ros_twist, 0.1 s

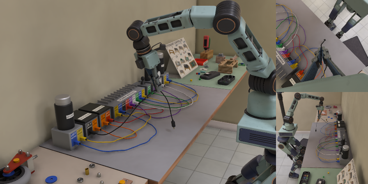R 456 153 240, -16 -33 -93, -89 45 0, 2. Base. Camera -121 1290 661, 49 -81 -33, -86 -50 -3

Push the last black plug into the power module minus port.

twist: {linear: {x: 0.000, y: 0.000, z: 0.000}, angular: {x: 0.00, y: 0.00, z: 0.00}}
gripper: {position: 0.000}
cmd_vel: {linear: {x: 0.000, y: 0.000}, angular: {z: 0.00}}
